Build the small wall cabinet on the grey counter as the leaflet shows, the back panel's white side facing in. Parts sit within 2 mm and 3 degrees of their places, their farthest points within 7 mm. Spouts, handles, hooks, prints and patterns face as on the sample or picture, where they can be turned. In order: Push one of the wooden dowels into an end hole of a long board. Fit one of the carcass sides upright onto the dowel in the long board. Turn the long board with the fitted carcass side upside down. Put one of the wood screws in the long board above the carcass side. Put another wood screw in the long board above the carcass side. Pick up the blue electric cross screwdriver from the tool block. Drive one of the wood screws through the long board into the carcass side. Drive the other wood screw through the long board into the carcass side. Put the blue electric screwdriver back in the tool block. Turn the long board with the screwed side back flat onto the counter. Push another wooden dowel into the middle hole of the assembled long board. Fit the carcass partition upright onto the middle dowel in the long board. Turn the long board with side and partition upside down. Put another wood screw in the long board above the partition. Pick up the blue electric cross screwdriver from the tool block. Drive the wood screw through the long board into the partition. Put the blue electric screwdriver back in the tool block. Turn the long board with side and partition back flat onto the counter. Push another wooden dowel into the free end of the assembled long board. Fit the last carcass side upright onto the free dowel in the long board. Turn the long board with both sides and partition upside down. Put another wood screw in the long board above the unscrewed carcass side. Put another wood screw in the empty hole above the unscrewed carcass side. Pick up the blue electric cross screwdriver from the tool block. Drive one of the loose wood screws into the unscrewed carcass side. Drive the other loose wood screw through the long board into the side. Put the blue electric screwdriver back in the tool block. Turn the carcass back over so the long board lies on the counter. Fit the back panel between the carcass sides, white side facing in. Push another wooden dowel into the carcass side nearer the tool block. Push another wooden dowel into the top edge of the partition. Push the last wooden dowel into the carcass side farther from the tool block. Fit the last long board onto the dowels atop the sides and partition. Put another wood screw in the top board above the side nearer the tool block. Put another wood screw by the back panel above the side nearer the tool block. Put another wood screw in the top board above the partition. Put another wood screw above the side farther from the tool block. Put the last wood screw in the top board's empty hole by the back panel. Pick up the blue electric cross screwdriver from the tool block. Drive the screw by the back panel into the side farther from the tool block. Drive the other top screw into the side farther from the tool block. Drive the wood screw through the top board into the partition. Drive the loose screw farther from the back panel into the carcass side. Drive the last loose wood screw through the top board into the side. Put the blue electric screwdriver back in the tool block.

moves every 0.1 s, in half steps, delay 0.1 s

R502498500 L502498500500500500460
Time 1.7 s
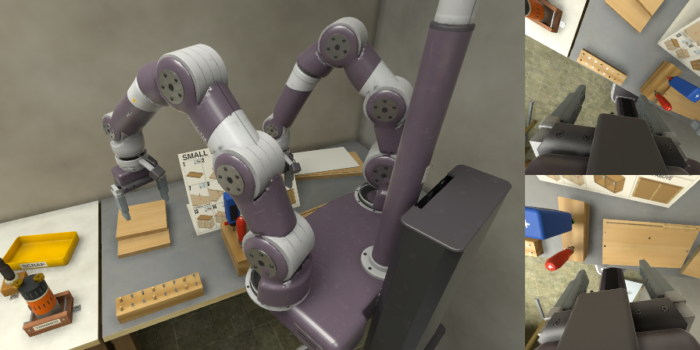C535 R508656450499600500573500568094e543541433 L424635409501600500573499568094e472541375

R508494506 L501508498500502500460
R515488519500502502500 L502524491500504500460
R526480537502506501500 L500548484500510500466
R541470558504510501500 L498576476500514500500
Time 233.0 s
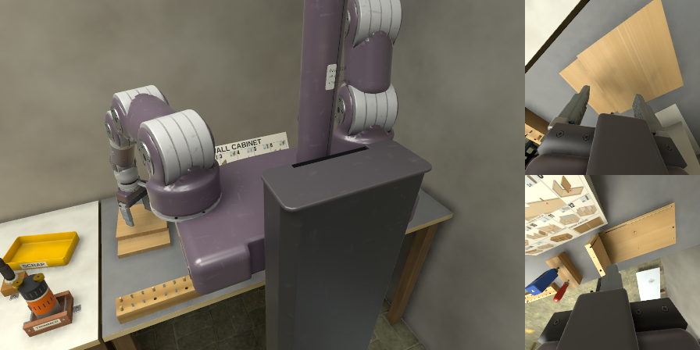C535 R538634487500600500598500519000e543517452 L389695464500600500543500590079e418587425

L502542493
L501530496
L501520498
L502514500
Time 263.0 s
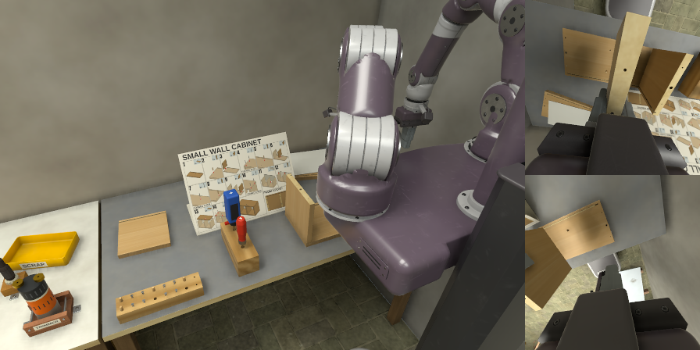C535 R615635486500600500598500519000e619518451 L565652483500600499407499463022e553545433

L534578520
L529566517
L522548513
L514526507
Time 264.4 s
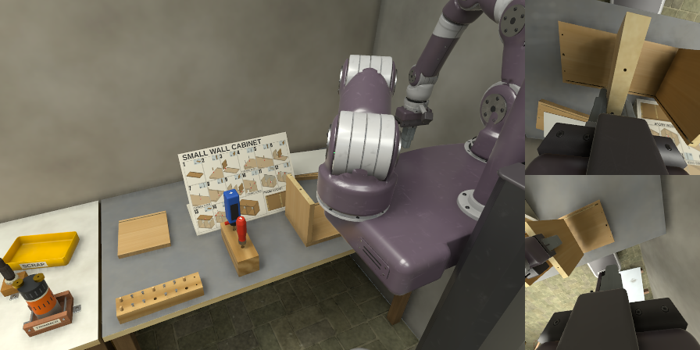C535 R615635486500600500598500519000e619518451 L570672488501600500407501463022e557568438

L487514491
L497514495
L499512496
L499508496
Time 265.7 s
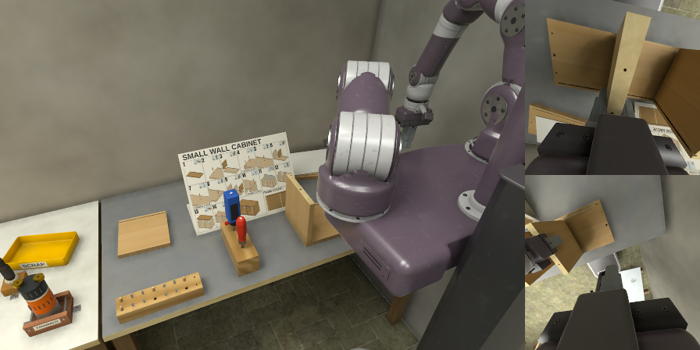C535 R615635485500600500598500519000e619518451 L568678487500600500407500463022e556573438

L499540496
L497534497
L497528495
L499516494
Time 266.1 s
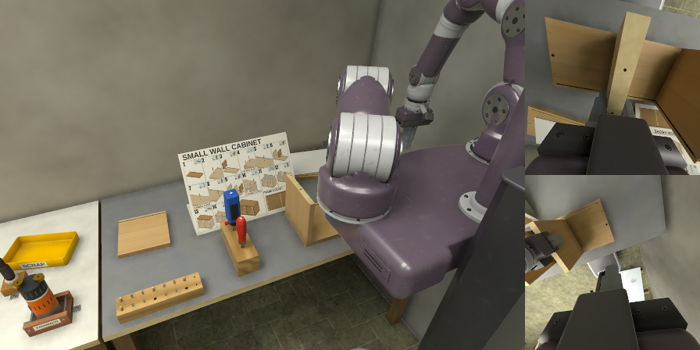C535 R615635485500600500598500519000e619518451 L568680487501600500407500463022e555576438

L499504494
L499502494
L499500496
hold
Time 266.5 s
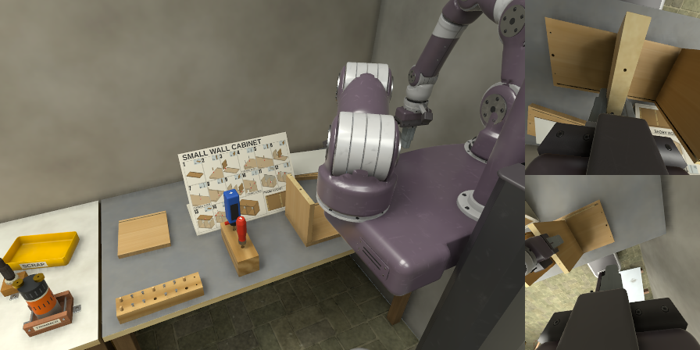C535 R615635486500600499598500519000e619518451 L568680487501600500407501463022e556574438

hold
L499500496500500500526
L500498498
hold
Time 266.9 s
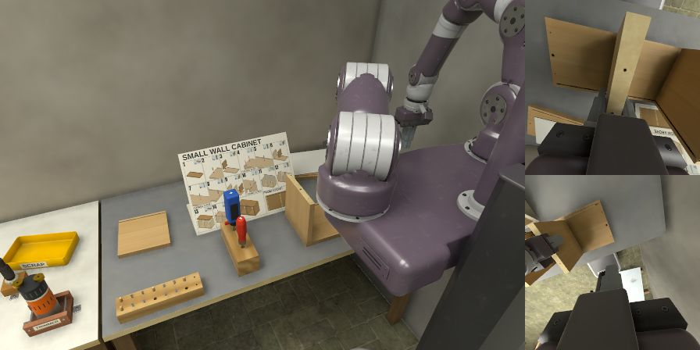C535 R615635486500600500598500519000e619518451 L568680487500600500407500463040e556574438

hold
hold
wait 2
R493510496499500502500 L500488498
R483522492497502505500 L499474496
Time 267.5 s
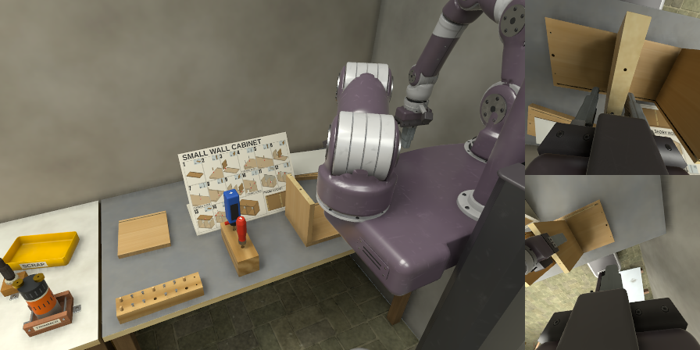C535 R615635486500600500598500519000e619518451 L568680487501600500407500463048e556574438

R470540487494504508500 L497458497
R457556484490504511500 L495444497
R448574482489504513500 L486434493
R439586480487506516500 L474428488
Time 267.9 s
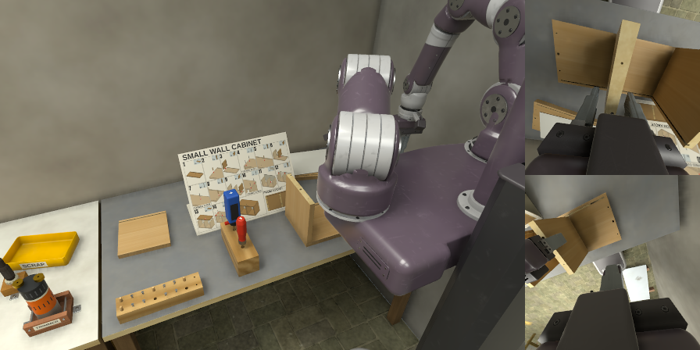C535 R609644484494600494598507517000e617525456 L567672487501600500407501463048e555566438

R436588477486506518500 L450428480
R437586479486506518500 L425432473
R443578479487506516500 L414436468500492498500
R452564481491506515500 L411444467501482498500
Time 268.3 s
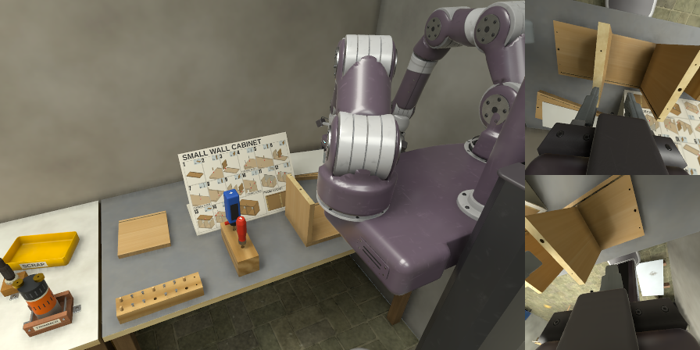C535 R595663480482597484597520512000e612543464 L558657484501600501407501463048e549550435

R466546486495504512500 L420454471503464497500
R477528491496502507500 L436464477505448497500
R489512497 L450472482505436495500
R498504499 L459478484506428492500
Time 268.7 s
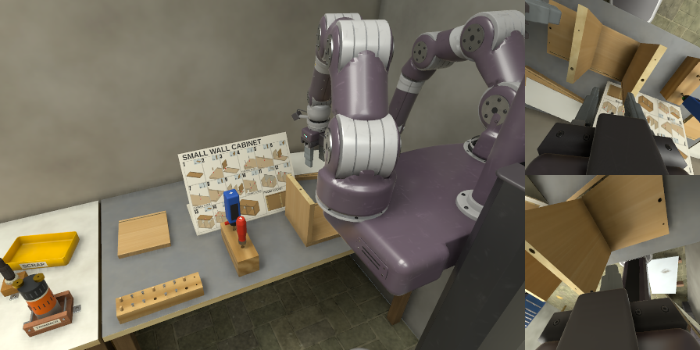C535 R587674478475594478596528508000e609556466 L541647479503600504419505441048e539537429

R500500498 L463486483508424490500
L464492478507424488500
L463498474505426486500
L463500474504426484500
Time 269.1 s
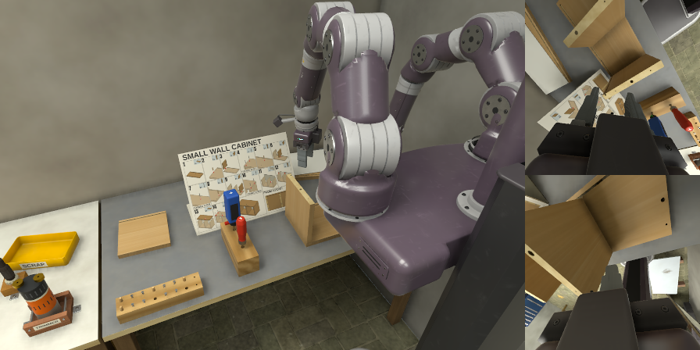C535 R587675478474594478596528508000e609556466 L533644475507599512464514408048e533532425

L463502474504426483500
L465502474504428483500
L464502472503428481500
L464502472503428479500
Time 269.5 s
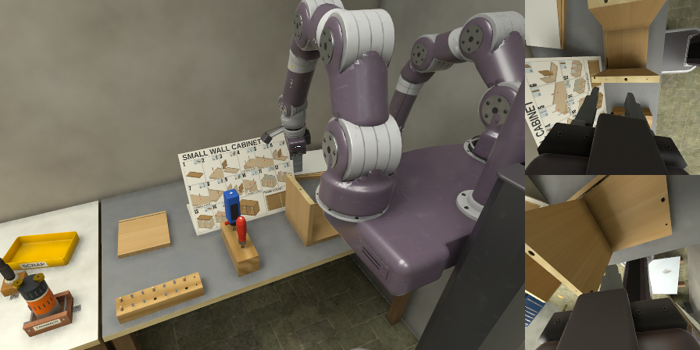C535 R587675478474594478596528508000e609556466 L524644470510597520521518404048e526530420

L465502474502430477500
L465502474502428477500
L465502474502428475500
L465502474499430473500
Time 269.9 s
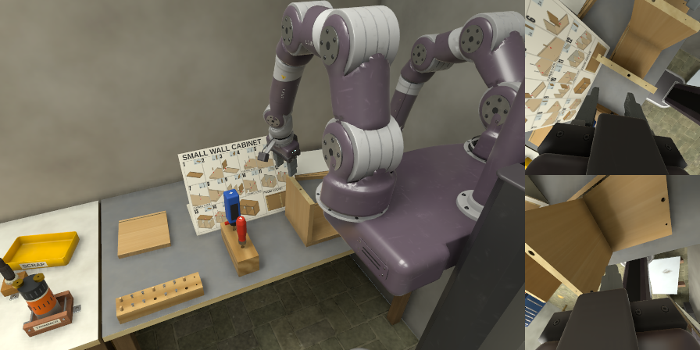C535 R587674478474594479596528508000e609556466 L516645465514595529571511430048e521531414

L465502474499432471500
L465502474500432469500
L466502473500432467500
L465504470498432466500
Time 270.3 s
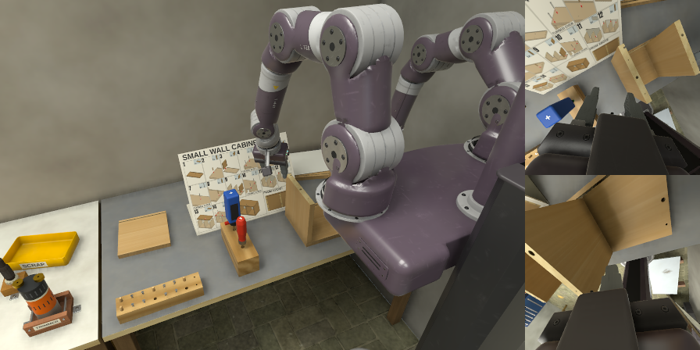C535 R587674478474594479596528508000e609556466 L508646460517591537597491476048e515533408

L461504467497440470500
L455506460497448472500
L442508449498460478500
L431510437499474486500
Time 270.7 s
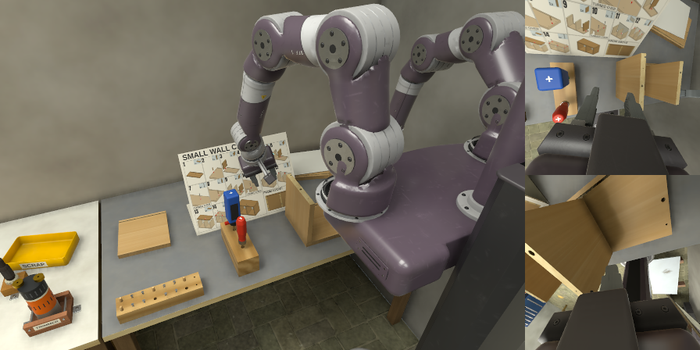C535 R587674478474594479596528508000e609556466 L499647453520588544592468522048e507534403

L423512433499488494500
L426512434
L444508448
L465506466
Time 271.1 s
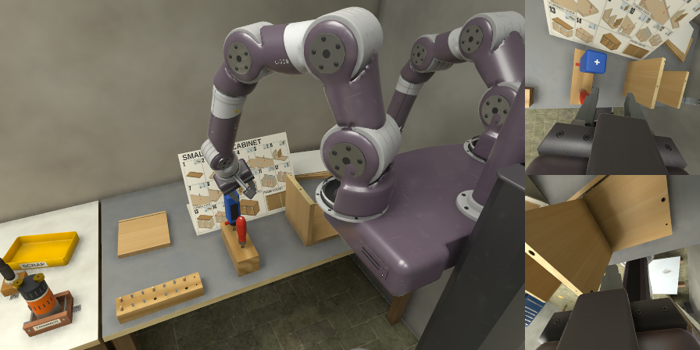C535 R587674478474594479596528508000e609556466 L482649440521586546586461533048e495537395

L483502484
hold
hold
hold
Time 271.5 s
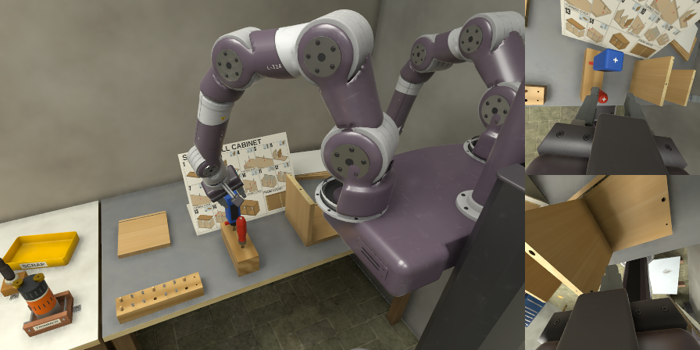C535 R587674478474594479596528508000e609556466 L477650436521586546586462533048e492538393

hold
hold
L502498500
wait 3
B499497500
